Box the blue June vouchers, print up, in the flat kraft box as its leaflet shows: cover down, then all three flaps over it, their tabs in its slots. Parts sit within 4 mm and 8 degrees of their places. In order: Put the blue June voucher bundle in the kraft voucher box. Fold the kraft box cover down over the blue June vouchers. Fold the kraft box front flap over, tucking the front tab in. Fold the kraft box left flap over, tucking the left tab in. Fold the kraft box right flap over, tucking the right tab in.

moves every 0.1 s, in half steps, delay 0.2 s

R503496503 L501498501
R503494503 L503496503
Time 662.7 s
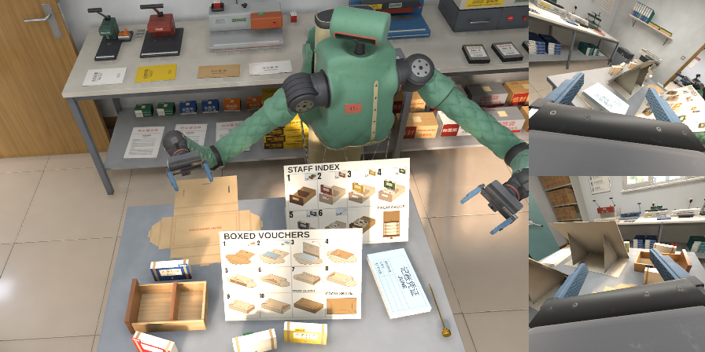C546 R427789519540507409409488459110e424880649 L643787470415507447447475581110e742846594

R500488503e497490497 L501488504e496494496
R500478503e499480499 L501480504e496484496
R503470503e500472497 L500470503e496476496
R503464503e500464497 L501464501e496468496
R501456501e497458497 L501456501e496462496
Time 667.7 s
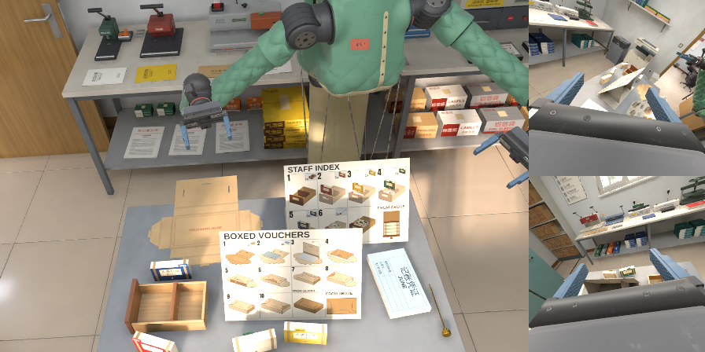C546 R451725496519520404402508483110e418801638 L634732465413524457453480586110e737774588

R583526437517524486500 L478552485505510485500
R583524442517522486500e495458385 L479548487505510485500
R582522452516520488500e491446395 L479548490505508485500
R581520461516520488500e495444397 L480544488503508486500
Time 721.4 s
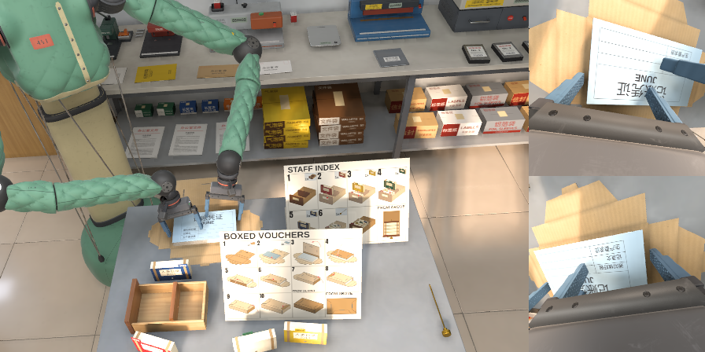C546 R411842512521595477402519490110e287747484 L444842527482591463402481503110e470751666

R494496500
R492498500 L494496500
hold
hold
L497498500
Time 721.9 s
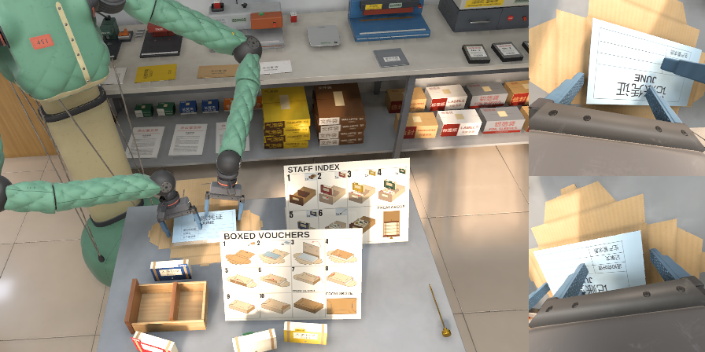C546 R410842512521595477402519490110e287747483 L443842527482591463402481503110e470751666

hold
R497490500500502500460 L497490500500498500460
R496474501501508499460 L497470503500494500460
R496458501504516499460e507490496 L497452506503488500460
R496454501506524500460 L498446510507476502460
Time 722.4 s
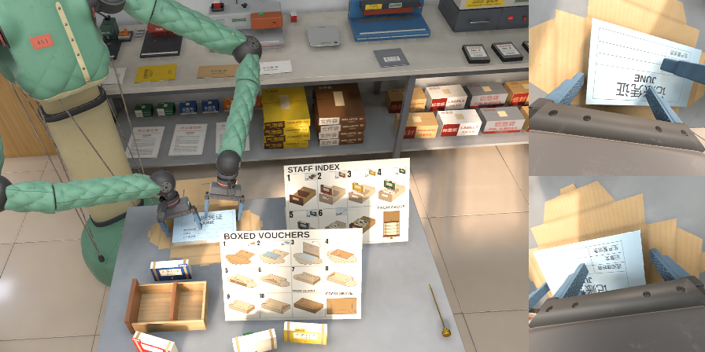C546 R410842512521595477402519491105e286747483 L443842527482591463402481502110e470751666

R510448502509532497466 L480448514507470507467
R523452498510536496500 L463462525507468510500
R533460491510538493500 L451478533507466513500
R541472485512538489500 L446492536505466514500
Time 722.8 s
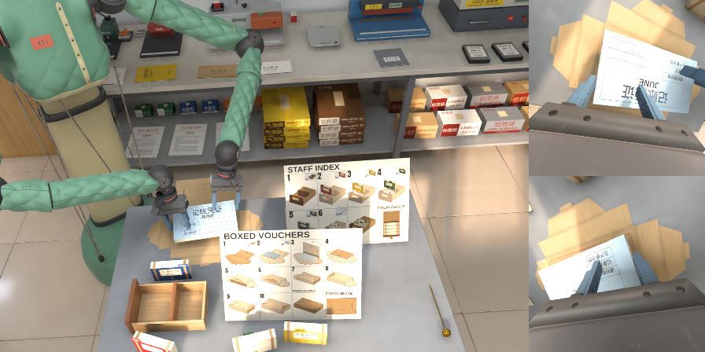C546 R407835511514596477402516508053e285745482 L447832530490593465403483484070e472747670

R546482484514540489500 L444500537504466516500e493512515
R544490485513538490500 L446502536502468517500
R522504468510540496500e522516517 L472506549505466511500
R518504466510538496500e524512516 L478504552507466507500
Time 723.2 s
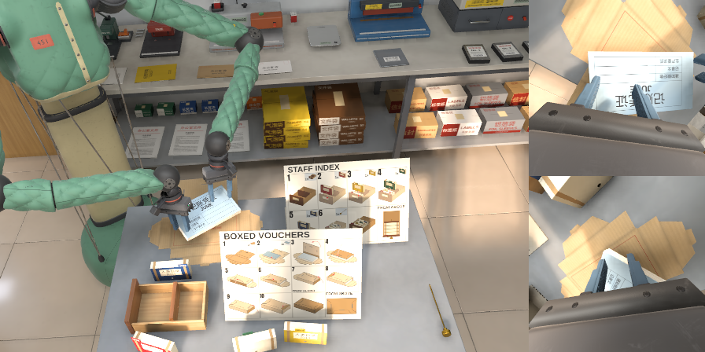C546 R412829506509598480407515534036e289747484 L441829539495595468411482458054e472747676

R519500465509536497500 L478502552508464506500
R519502465507536499500 L476502553510462507500
R518502466508536500500 L478502552510464504500
R519502468510538499500 L478502552510464504500
